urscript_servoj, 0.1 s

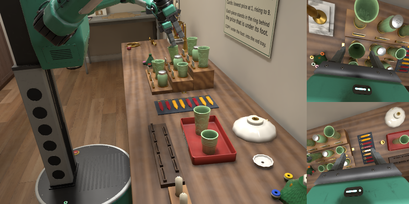R joints 130 38 -118 122 89 -69 86, 546 -151 1074, 42 -3 -90, -9 -100 -1, 80. L joints 98 49 -103 115 -103 71 -112, 586 199 943, 31 -7 -95, -3 -100 7, 77. Torso joints 601. Base. Camera 296 -1222 1313, 10 89 -46, 99 -14 -6
servoj([2.2615, 0.6588, -2.0675, 2.1264, 1.5569, -1.2048, 1.5061]) # right
rq_move(69) # right
servoj([1.7139, 0.8494, -1.7971, 2.0014, -1.8035, 1.2316, -1.9578]) # left
rq_move(76) # left
set_torso([0.601])
set_base([0.000, 0.000, 0.0000])

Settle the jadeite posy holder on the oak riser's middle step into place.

servoj([1.7088, 0.8451, -1.8016, 1.9980, -1.8136, 1.2320, -1.9511]) # left
set_base([0.000, 0.000, 0.0003])
